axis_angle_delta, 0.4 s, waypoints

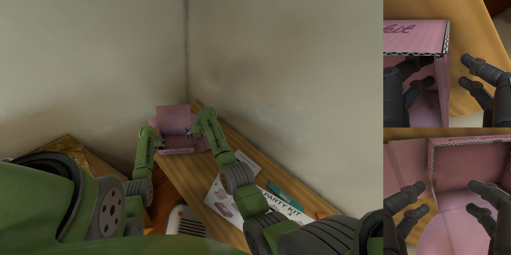R 563 76 155, 11 29 -95, -24 94 25, 55, tips 19 -36 146, 18 35 147, -18 36 147, -18 -35 146. L 507 314 42, 24 0 -97, -19 98 -4, 35, tips 18 25 147, 18 -25 147, -18 -26 147, -18 25 147. Base. Camera 106 13 862, 59 9 -81, 16 -99 0

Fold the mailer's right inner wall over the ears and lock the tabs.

right position: 1.7 -7.0 -1.2; gripper: 5.5; thumb: 0.0 0.0 0.0; index: 0.0 0.0 0.0; middle: 0.0 0.0 0.0; ring: 0.0 0.0 0.0
left position: 0.0 0.0 -1.4; gripper: 2.0; thumb: 0.0 -0.8 0.0; index: 0.0 0.8 0.0; middle: 0.0 0.8 0.0; ring: 0.0 -0.9 0.0
base: 0.0 0.0 0.0
